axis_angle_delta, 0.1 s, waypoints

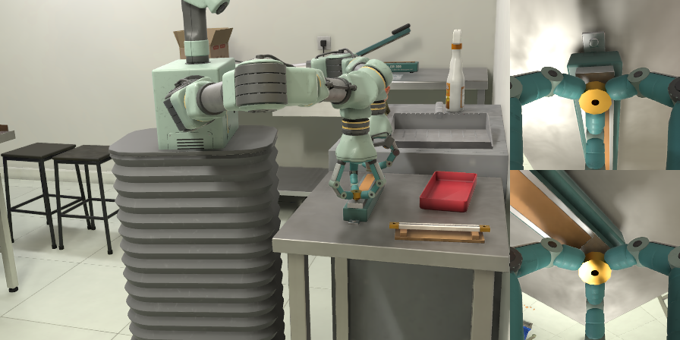R 427 -303 49, 0 0 -100, 6 -100 0, 20, tips 0 -18 131, 16 8 131, -16 9 131. L 480 -67 49, 0 0 -100, 97 24 0, 21, tips 0 19 131, 16 -8 131, -16 -9 131. Base. Camera 377 -1649 483, -12 96 -26, 99 11 -5

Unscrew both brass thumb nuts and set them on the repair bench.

right position: 0.0 0.0 0.0; rotation: 0.00 0.00 1.00 44.5; gripper: 0.7; thumb: 0.0 1.0 -0.7; index: -1.4 -0.7 -0.8; middle: 1.2 -0.8 -0.8
left position: 0.0 0.0 0.0; rotation: 0.00 0.00 1.00 47.3; gripper: 0.6; thumb: 0.0 -1.0 -0.6; index: -1.5 0.7 -1.0; middle: 1.4 0.8 -0.9
base: 0.0 0.0 0.0
